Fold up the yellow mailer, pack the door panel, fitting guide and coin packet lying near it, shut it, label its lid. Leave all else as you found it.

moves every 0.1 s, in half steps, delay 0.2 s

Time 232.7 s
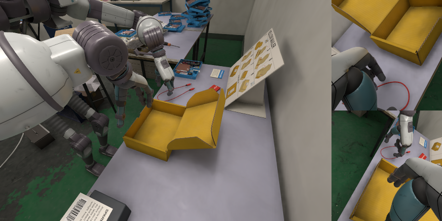C545 R469588340491598482543521588119t521487652i530630653m506630655e378536257 L491619411490599512438484577042t522485648i521399649m508446593e452568536

hold
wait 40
R519500541497500501500i500499501m500499500 L520478535502512501500t501497494i501504494
R537500581495498502500e584494538 L540454567504526501500t502493488i502507489
R549500607492498504500 L551440588506534502500t502491487i503509488
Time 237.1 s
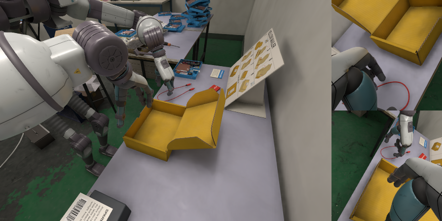C545 R469588340491598482543521588119t521487652i530630653m506630655e378536257 L491619411490599512438484577042t522485648i521399649m508446593e452568536

R550500605490498503500 L551446590505534504500t501491492i502509493
R547502601493498502500 L551448588506534502500t500490497i501509498
R544500596493498502500e593492567 L550454588506534502500t500492499i501510500
R544500598493498502500e591488573 L549466589506532502500i501505500
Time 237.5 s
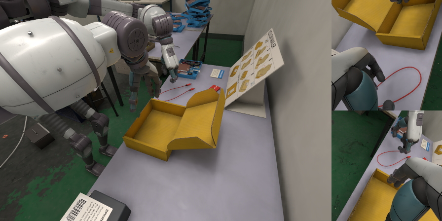C545 R477588358488597477541526587119t521487652i530627654m506629655e397535267 L499609427493598518456481588026t524474634i525410636m508446593e449556545

R547500601493496502500e589486578 L551478595506532502500t501497500i501506500
R546502603495496502500 L554490600506532502500t500495500
R547500601496498501500 L556492598504530501500t500502499i500503499
R546500599494498500500 L554494598506530502500t501494497i502510496m500500497
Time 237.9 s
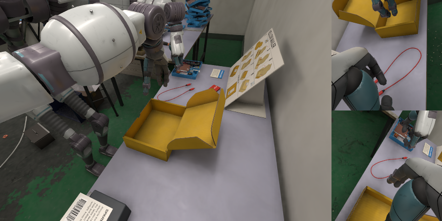C545 R486588379487595471539532586119t521487652i530627654m506629655e416533283 L509602446497597523478477595013t524466633i526419636m508446593e445548552

R544500596493498502500e570488595 L553494597506530502500t500501500i500501500m500500501
R546500599493498502500e566484600 L553494597506532502500t500498501m500500501
R545500601493498502500e561486604 L554496600506532502500t500500501i499498501
R545502601493496502500e554490606 L554496600508530501500t500498500i500498500
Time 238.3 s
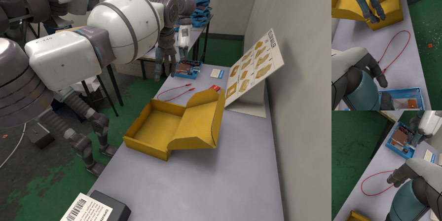C545 R496588402485593466537537585119t521487652i530627654m506629655e435531308 L522600469502597525503475597007t524463632i527426634m508446592e443544555

R546502599494496500500e550490611 L553496597508530501500t500499500
R546502599494498500500e544492615 L544500579506530500500
R546500599493498502500e538492622 L534504561506528500500
R544500598495498502500e531492623 L522516540506518500500
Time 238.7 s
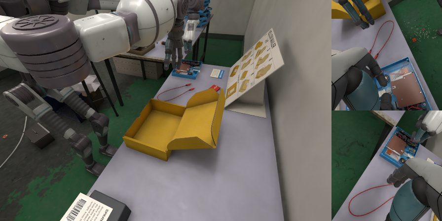C545 R504588420484591461534542584119t521487652i530627654m506629655e443529326 L532599488507596527522472593007t524462633i527423635m508446593e444544555

R541502595496496501500e526490624 L512524519
R536506578494496500500e517494612 L503534497
R527510561494498500500 L495538483
R521518542 L491540478
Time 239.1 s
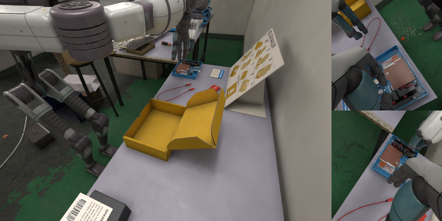C545 R513588441482589457532546583119t521487652i530627654m506629655e449528352 L537602497511595528534470589007t524462633i527422635m508446593e446544553

R513528528 L490538480e501506498
R508534513 L495524485
R502538505
R500540500
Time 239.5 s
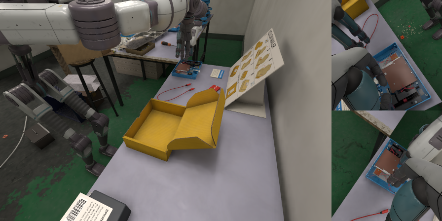C545 R517592451482587455532549581119t521487652i530627654m506629655e450529368 L536610493511595529534469589007t525462633i527422635m508446593e446547552

R500536500
R500522500
hold
hold
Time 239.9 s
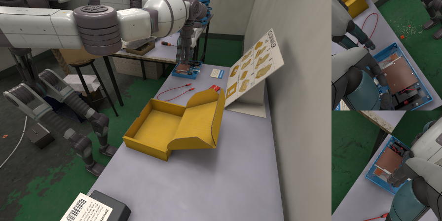C545 R518600452482587455532549581119t521487652i530627654m506629655e450534369 L536611493511595529534469589007t525462633i527422635m508446593e446547552

hold
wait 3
L502500501
hold
hold
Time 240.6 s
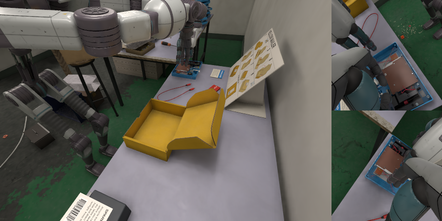C545 R518601452482587455532548582119t521487652i530627654m506629655e450534369 L536611493511595529534469589007t525462633i527422635m508446593e446547552

hold
R501528498 L501528498
R503554499e497522508 L503554497500502500500
R503564499 L503564497
R504552499 L504552499
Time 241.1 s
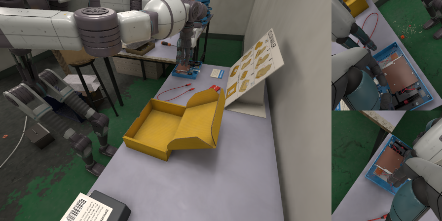C545 R518602452483588455532548582119t521487652i530627654m506629655e450535369 L536613493511595529534469589007t525462633i527422635m508446593e446548552

R498546499 L502546501
R498536499 L499536502
R496522494 L502522507
R495508485 L505508515
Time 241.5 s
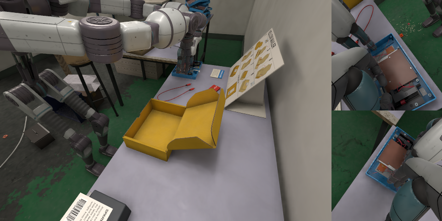C545 R518614451482587455532549581119t521487652i530627654m506629655e449541370 L537625492511595529535469589007t525462633i527422635m508446593e447552550

R494500481 L509502518
R494500481 L507502517i499500501
R496502488 L504502512
R498502493
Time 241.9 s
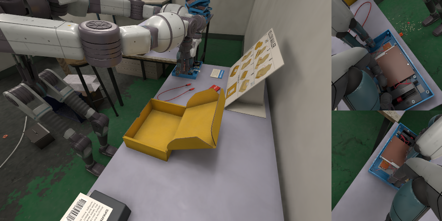C545 R517617449483588455532548582119t521487652i530628654m506629655e448543368 L537627495511595528535470589007t525462633i527423635m508446593e447553549

R499502496
Ri500497501m500496500
Ri500496501 Li500503499
R499496496m500495501 L502498505i500504499
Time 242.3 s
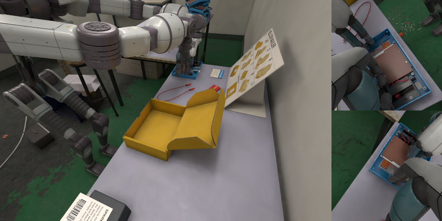C545 R517617448483588456532548582119t521487652i530631653m506632654e448543365 L538627495511595528535470589008t524462633i526420636m508446593e447553550

R500490494i500496501m500495501 L504492508
R500484494t500501500m500495501 L504486508i501505499
R498482493i501497501m500495501e503482497 L502482507i501507498
R498474493i501497501 L502472505i501508497
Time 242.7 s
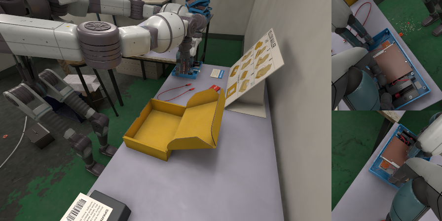C545 R517616448483588456532548582119t521486652i530630653m506631654e448543365 L538626496511595528535470589009t524462633i525418637m508446593e447552550

R500468494 L502464505i501509496
R498478493i500497501m500495501 L502474507i502510496
Li502511496
R500500494i500496501
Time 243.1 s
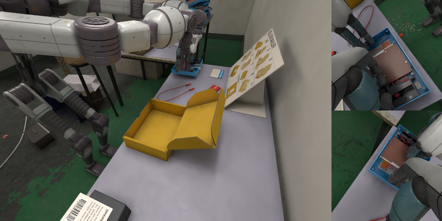C545 R517610448483588456532547582119t521488652i530629654m506630654e449539364 L538620495511595528535469589009t524462633i526418637m508446593e447551550

Li502511495
Rm501494501 Li502511495
R498498493i501496501 L501494509i502511495
R494472494 L499470510i502512495
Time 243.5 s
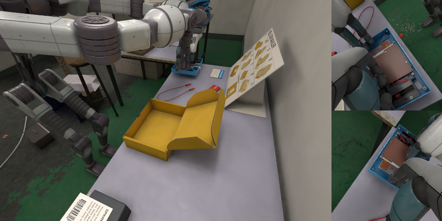C545 R517609448483588456532547582119t521488652i530629654m506630654e449539364 L538620495511595528535470589008t524462633i526420636m508446593e447551550

R489444496 L493440513
R485424495m500494501e505454485 L489422513e489464519
R482424490i500495501e504454482 L485420507i502512495e491464518
R478438471i500496501e502460465 L482436490
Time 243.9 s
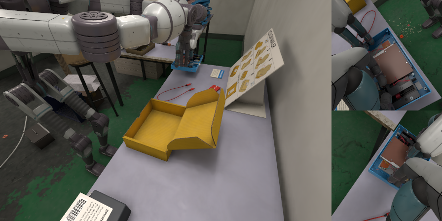C545 R515600449483588456532547582119t521488652i530629654m506630654e450534362 L536611496511595528535470589008t524462633i526421636m508446593e445547553

R473460450 L478456467i502512495
R469480421497502503500i500497500 L473478439
R461492399 L468490417
R457498387i500498500e476498388 L462498404
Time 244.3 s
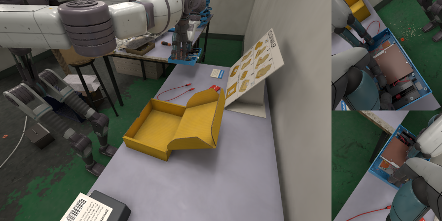C545 R511590444484588456532547582119t521488652i530629654m506630654e450529355 L532601490511595528535469589007t524462633i526422636m508446593e445544554

R455500387i500498500m500493500e471494390 L461498401
R455500387e467494395 L460498403
R455500388i500499500m500492501e459498394 L461498406i502511494
R455500388e454498397 L462498404
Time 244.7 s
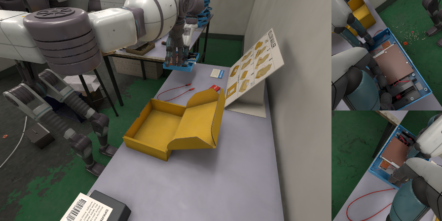C545 R503590423483588456532547582119t521488652i530630653m506630654e446528333 L524600469511595529535469588007t524462633i526422636m508446593e448547550

R455500387i500499500e452498402 L460500403500502500500
R455502387e450498408 L460502403
R455500387495502502500i500499500e445496410 L460500403i502510495
R455500388m500490502e438496410 L463498402i502510496
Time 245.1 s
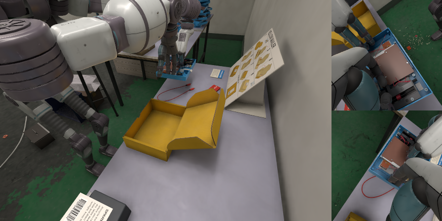C545 R494590401483588456532547582119t521488652i530631653m506631654e437528311 L516600448511595529536469588007t524462633i526423635m508446593e454551542

R453502388e436496416 L461500401
R453502388496502505500i501500499e433496419 L460502403
R455500387m500490501e430496422 L460500403
R455500387m500489501e427496425 L462498404i501509496
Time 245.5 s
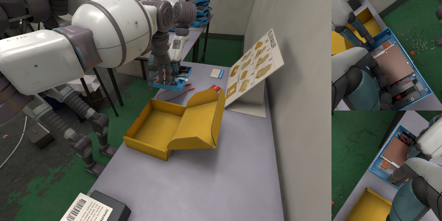C545 R485589377483588456533547582119t521488652i530631653m506631654e421528288 L506600423511595529536469588007t524461633i527423635m508446593e463557527

R455502388e423496430 L463498402e532514428
R457502389e425494437 L464500404
R458504392i500500499e423496441 L466502405
R464508392m500488501e427500449 L471508409i501509497
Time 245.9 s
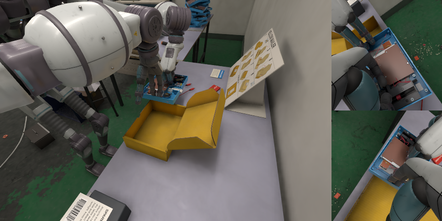C545 R478589358483588456533547582119t521488652i530631653m506630654e410528276 L500600405511595529536469588007t524462633i526423635m508446593e469561516

R472510393e429500454 L479510410
R480514395m500488502e437502463 L487512411
R484520397i501501499e440500466 L491516412i501509496
R485520397 L495516413
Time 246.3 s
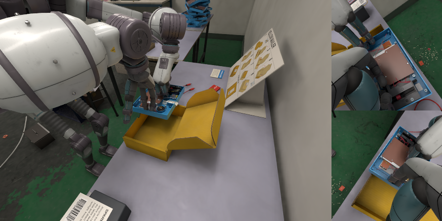C545 R472591335483588457533547582119t521488652i530631653m506630654e392528263 L493602382511595529536469588007t524462633i526422636m508446593e476565494

R488520402 L495520420
R492512433m500487502 L499512449
R494506468i500501499 L502504484
R497500490495502502500
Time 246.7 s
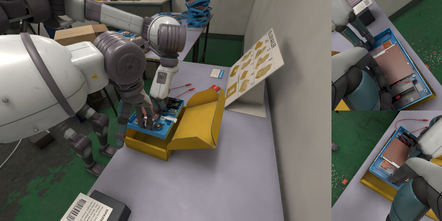C545 R470594318482589457533547582119t521488652i530631653m506630654e382529258 L492605365511595529536469588007t524462633i526422636m508446593e478567479

R498500495
hold
hold
R502518484497498501500m500486501 L503518503500498500500
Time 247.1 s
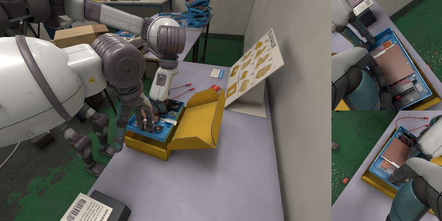C545 R470594318482588456533547582119t521488652i530631653m506630654e382529258 L492605365511595528536469588007t524462633i526422636m508446593e478567478

R505536480497496501500 L502534501500496500500
R502552482i501502498 L501550503i502509495
R498558487e501516503 L503556503
R496558486495500502500 L503558503
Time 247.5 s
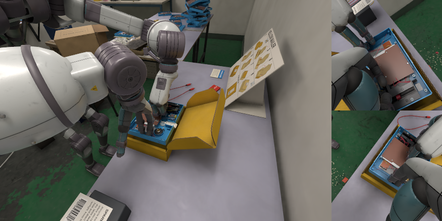C545 R471600317483588456531547583119t521488652i530631653m506630654e382532258 L492610364510595528534470589007t524462633i526422635m508446593e477570478

R497554484 L503554503i501509496
R495550485i500503498m500487502 L503548503
R498540489 L504540506
R500534494 L507540511i501506498
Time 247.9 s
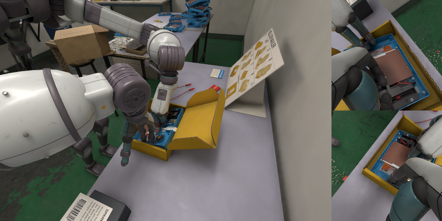C545 R471609316483588456531547583119t521488652i531631653m505629654e382535258 L492619362510595528534470589006t524462633i527424634m508446593e475574478

R507518509i500501499m500499500 L504520501i499496502
R510506514i499500500m500505500 L504504501i498493504
R507504517498500499500i500501500m500508499 L499502502i498493503
R505502515m500508499 L497502501t499501501i499496502
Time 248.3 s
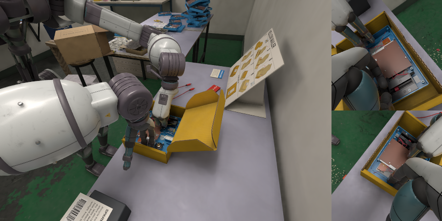C545 R472614316482588455531548582115t521488652i530627654m506619656e383538259 L493625363510595529534469589004t525461633i527428633m508446593e474576478

R506502513m500506499 L498504499i499496502
R505502510
R505500510 Li499496502
L501504503i499495502
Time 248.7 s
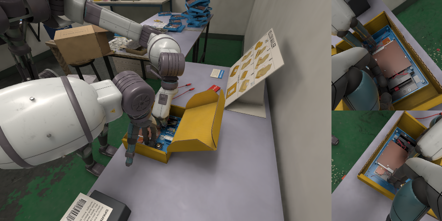C545 R473615319483587454531549582119t521487652i530629654m506628655e385538261 L492625363511595529534470589005t524461634i527425634m508446593e473576478

R501498503 L502506505500502500500
L502508505502504501500t500501500i499495502e503494503
L502510505502504501500
L501508498t499502500i499495503
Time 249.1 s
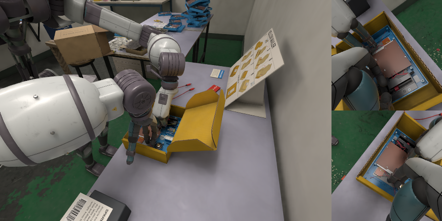C545 R473615320483587454531549582119t521488652i530629654m506629655e386539261 L492625364511595528535470589005t524460633i527424634m508446593e474576478

L496506492500502500500t499503500
L496506492i499494503
Lt500501500i499494504
Lt501499500i499494503
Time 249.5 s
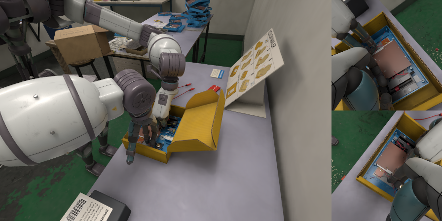C545 R473615320483587454531549582119t521488652i530629654m506629655e386539261 L492625363511595528536470588007t524462633i527424634m508446593e474575478

Lt500499500i498493504
Lt500499500
L500506500
R503500499
Re504494501
